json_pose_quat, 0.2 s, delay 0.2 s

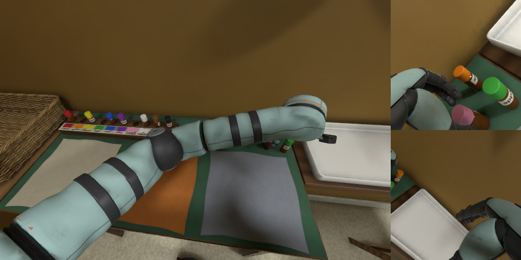R 423 -368 257, 0 0 -100, 100 0 0, 81, tips 13 -10 103, 18 89 104, 3 90 105. L 565 -144 62, 0 0 -100, -100 -1 0, 41, tips 13 -12 105, 18 -66 105, 4 -66 105. Base. Head 12 34. Camera 216 16 469, 63 17 -76, 19 -98 -5
{"right": {"position": [0.423, -0.368, 0.257], "rotation": [0.001, -0.707, -0.707, 0.000], "gripper": 0.081, "thumb": [0.013, -0.010, 0.103], "index": [0.018, 0.089, 0.104], "middle": [0.003, 0.090, 0.105]}, "left": {"position": [0.565, -0.144, 0.062], "rotation": [0.000, 0.712, -0.703, 0.000], "gripper": 0.041, "thumb": [0.013, -0.012, 0.105], "index": [0.018, -0.066, 0.105], "middle": [0.004, -0.066, 0.105]}, "base": [0.000, 0.000, 0.000], "head": [0.202, 0.599]}

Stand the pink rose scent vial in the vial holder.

{"right": {"position": [0.422, -0.369, 0.257]}, "left": {"position": [0.565, -0.144, 0.058], "rotation": [0.000, 0.712, -0.703, 0.001], "thumb": [0.012, -0.013, 0.105], "index": [0.018, -0.067, 0.105]}}
